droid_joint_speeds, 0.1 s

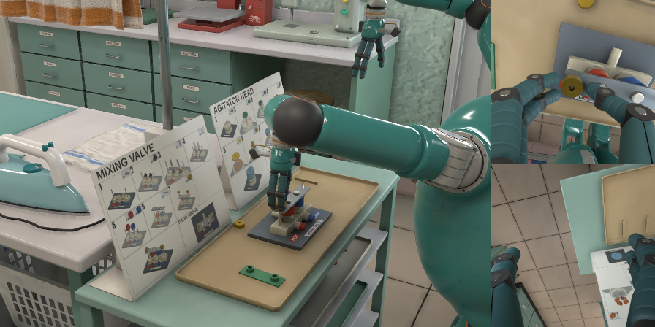R joints -38 147 70 78 127 -99 -57, 453 -273 323, 0 0 -100, 0 100 0, 126, tips 0 -75 146, 12 74 147, -12 74 147. L joints 112 80 -98 119 -77 75 -13, 408 252 108, 1 2 -100, 32 -95 -1, 30, tips 0 24 145, 12 -23 146, -12 -23 146. Torso joints 471. Base. Camera -342 1385 798, 55 -73 -40, -80 -61 0

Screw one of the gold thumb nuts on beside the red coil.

[0.00, 0.01, 0.00, 0.00, 0.00, 0.00, 0.00, 0.00, 0.000, 0.000, 0.000, 0.000, 0.000, 0.000, 0.000, 0.000, 0.000, -0.01, -0.03, -0.01, -0.10, 0.10, 0.02, 2.05, 0.77, 0.000, 0.000, 0.000, 0.000, 0.000, 0.000, 0.000, 0.000, 0.000, 0.000, 0.000, 0.000, 0.00]
